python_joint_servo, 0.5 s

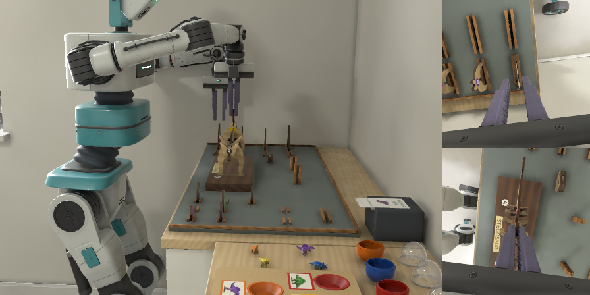R joints 105 -11 -92 70 -73 86 -13, 407 150 214, 0 8 -100, 100 7 0, 5. L joints 116 102 -109 113 -92 98 -74, 307 509 140, 0 -1 -100, -100 -9 0, 24. Torso joints 361. Base. Camera 613 -1636 466, -13 97 -20, 99 14 1
right.servo_j([1.838, -0.184, -1.610, 1.228, -1.275, 1.494, -0.233])
right.gripper.move(0.005)
left.servo_j([2.029, 1.785, -1.909, 1.964, -1.609, 1.705, -1.291])
left.gripper.move(0.024)
torso.move(0.361)
base.move(0.000, 0.000, 0.000)

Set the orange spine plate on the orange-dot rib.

right.servo_j([1.838, -0.183, -1.610, 1.232, -1.276, 1.492, -0.230])
right.gripper.move(0.000)
left.servo_j([2.015, 1.790, -1.917, 1.960, -1.625, 1.685, -1.318])
